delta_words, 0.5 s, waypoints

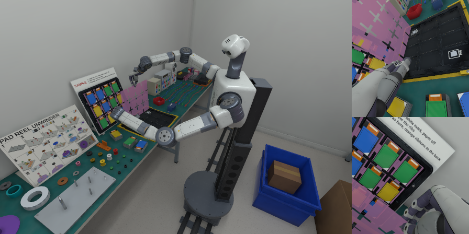R -294 553 1247, -1 100 0, -90 -1 43, 0, tips 15 40 124, 24 51 125, 6 49 126, -10 43 56, -22 42 51. L -282 729 901, 0 100 0, 5 0 -100, 30, tips 56 -104 74, 27 -144 97, 4 -154 102, -18 -145 97, -40 -124 84. Base. Camera 854, 4 55 83, 100 -6 0

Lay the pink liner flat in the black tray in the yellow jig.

R left 4 down 6 away 2 tipaway 1 ccw 3 tipleft 2t501507498i499497499m500497498r500500500l500500500 L right 0 tipaway 0 open 1t500500500i500500500m500500500r500501501l500500500 B500499500
